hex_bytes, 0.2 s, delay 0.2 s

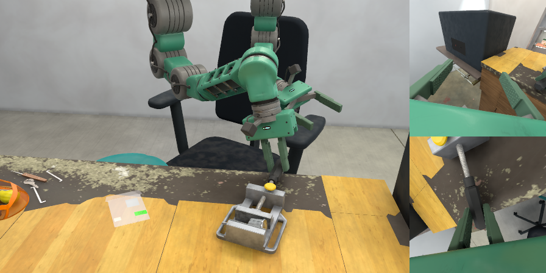R 174 477 760, 23 94 -25, -87 31 39, 24. L 312 407 926, 60 15 -79, -80 19 -57, 104. Base. Camera 496, 0 45 89, 100 0 0

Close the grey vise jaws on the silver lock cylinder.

8017F98058B0806825FD0800800800800800800000800800800
